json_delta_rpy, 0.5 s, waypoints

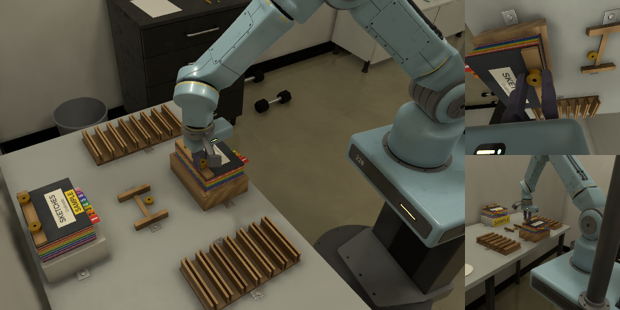R 592 -120 878, 0 0 -100, 97 23 0, 20. Base. Camera 806 508 1507, -32 -67 -67, -92 39 5

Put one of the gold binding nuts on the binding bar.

{"arm": {"position": {"x": -2.7, "y": -9.2, "z": -0.1}, "rotation": {"roll": 0.0, "pitch": 0.0, "yaw": -65.5}, "grip": 0.00}, "base": {"forward": 0.1, "left": 0.0, "turn_left": 0.0}}
